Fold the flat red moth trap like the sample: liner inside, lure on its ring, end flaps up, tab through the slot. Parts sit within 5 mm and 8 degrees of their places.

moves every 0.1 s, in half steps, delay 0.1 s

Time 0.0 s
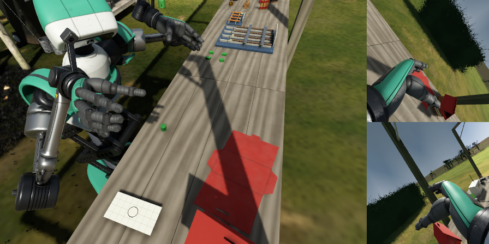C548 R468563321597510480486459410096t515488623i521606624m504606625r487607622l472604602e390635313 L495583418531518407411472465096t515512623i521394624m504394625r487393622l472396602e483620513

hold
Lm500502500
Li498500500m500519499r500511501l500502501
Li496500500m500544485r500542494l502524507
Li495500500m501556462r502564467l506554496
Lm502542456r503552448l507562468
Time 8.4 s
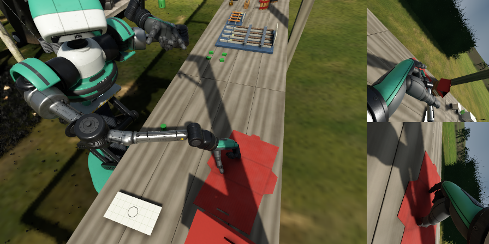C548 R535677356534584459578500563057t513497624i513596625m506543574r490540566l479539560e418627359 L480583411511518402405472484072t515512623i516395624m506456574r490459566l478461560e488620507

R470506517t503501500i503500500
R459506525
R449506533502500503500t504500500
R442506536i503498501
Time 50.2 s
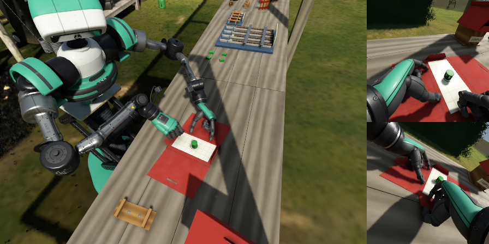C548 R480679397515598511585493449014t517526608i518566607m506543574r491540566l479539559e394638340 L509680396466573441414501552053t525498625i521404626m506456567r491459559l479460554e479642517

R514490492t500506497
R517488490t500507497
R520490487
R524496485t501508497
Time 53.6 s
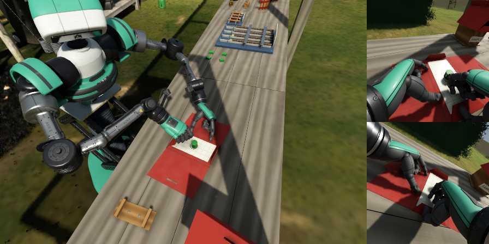C548 R489678391515598511586492449013t517527607i518566607m506543574r491540566l479539559e397636341 L509680395466573441414501551053t523498625i519404626m506456567r491459559l479460554e480642517

R495478504 L497496492t493504501i498500501m500500504r500501503l500500503
R497476502 L495490494t493508500i498494500m500500506r500501507
R495474496t499498500i499503500 L497484500503500498500t495509499i497492499m500500506l500500503
R489472466498508504500t499492501i498508500 L510472517516500491500l500500502
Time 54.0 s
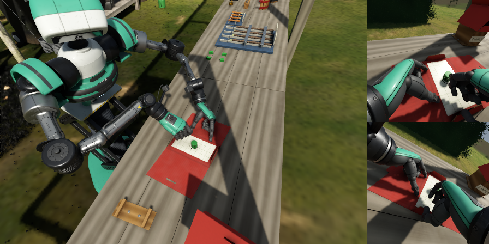C548 R488673392515598511585492449013t517527606i518566607m506543574r491540566l479539559e397635341 L508678394466574442414500551061t516504625i517401626m506456572r490460564l478460557e480642516

R481470427497516510500t499487503i498513502e475472479 L523464541532500483500t499501499i498500499l501501503e515456504
R477480402497522512500t499488504i498512504e465472473 L530468555542500479500t500494500i499506500e515450504
R479490388494524512500i499508504e462478476 L535480561546500478500t500490499i500511498
R480502385494524512500t499497502e465486479 L538496561548500477500t500489496i500512494
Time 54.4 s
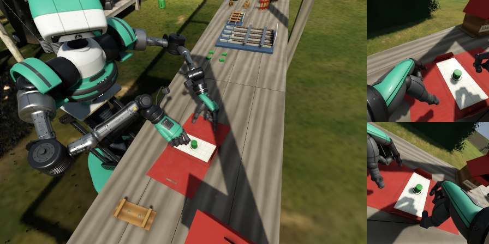C548 R484668375510599507579496438033t516514609i515580611m506543574r491540566l479539559e392630337 L514672404477590462414499550059t515503625i515404625m506456574r490460566l479461560e482635517

R481508384495522514500e467488482 L538506559546502478500t500490491i500512488
R483514390495522514500e473492487 L533520551542502479500t500492490i500505493
R485516396494522512500 L525528541536500481500t500497495i500504493
R486522411493520510500 L515532526529500486500t500497495i500500499
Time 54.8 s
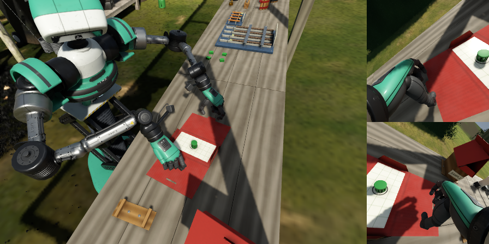C548 R480670351501600503567501426035t515512611i515581612m506543574r491540566l479539559e385627333 L523675417492599493414496550039t515490616i515417616m506456574r490460566l479461560e484629516

R488528424494516509500 L508530514522500489500t500496499i500504499m500500499r500500499l500500499
R492532446496512508500 L504520505512500493500t500498496i500500498m501500500r500501500l500500499
R495532466496510505500 Lt500498500i500502499m500500499r500500499
R498520487 Lt500498500i500502499m500500497r500500497l500500498
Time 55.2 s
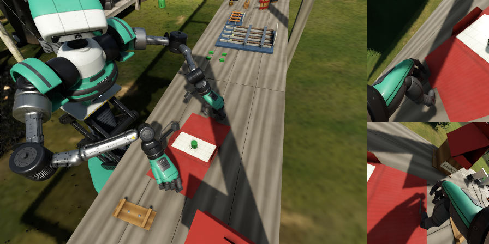C548 R478676336495600500558503419035t515512611i515581612m506543574r491540566l479539559e383628332 L525680420499600507413495550034t515487613i515420613m506456574r490460566l479461559e485630513

R498508497 Lt500501499i500499500m500500501r500499500l500500501
Lt500501498r500500501
R500500500 Li500498499m500500502
hold
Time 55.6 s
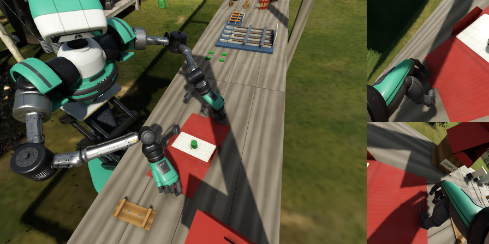C548 R477678335494600499557502418035t515512611i515581612m506543574r491540566l479539559e383629332 L524680421499600507413496550035t515487611i515419612m506456574r490460566l479461560e485630513

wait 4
R497498502
R495498504
hold
hold
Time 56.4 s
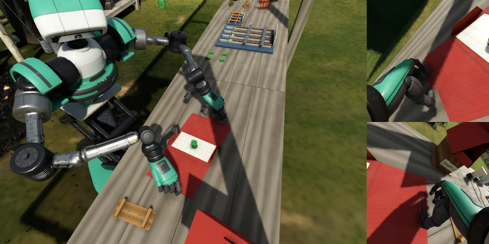C548 R477678335494600499557502418035t515512611i515581612m506543574r491540566l479539559e383629332 L525680421499600506413495550035t515488611i515419612m506456574r490460566l479461560e485630513

hold
R500502500 L500504500
R498508501500502500500 L500512497501502502500
R496512501 L500514497
R496510501 L500512497
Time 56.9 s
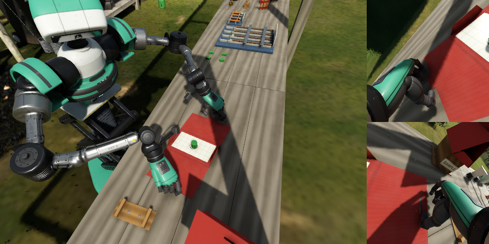C548 R477678335494600499557502418035t515512611i515581612m506543574r491540566l479539559e383629332 L525681420498600507414495550035t515488611i515419612m506456574r490460566l479461560e485630513

R497506502 L500510500502500499500
R498506501 L498506501i500499501
R501504502 L496504498
R504504505 L496504495i500499502
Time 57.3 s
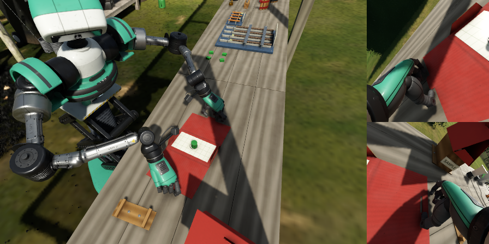C548 R476679335495600499556502417035t515513611i515582612m506543574r491540566l479539559e382630332 L525682420499600507414495551035t515488611i515419611m506456574r490460566l479461560e485631512

R503504508i500499500 L494504492
R504502509 L494502492i500498502
R504502509 L493502490
R506502508t501499501i500499501 L493504490
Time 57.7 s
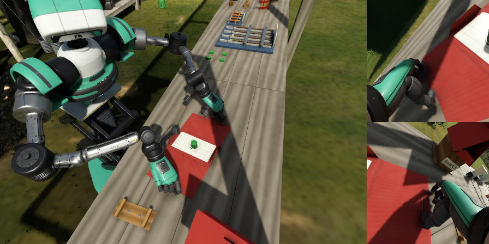C548 R477679337495600499556502417035t515513611i515581612m506543574r491540566l479539559e383630333 L524681419499600507414495550035t515488611i515419612m506456574r490460566l479461560e485631512

L495504494
L495504494
hold
Li501499500
R504504505
R504502505
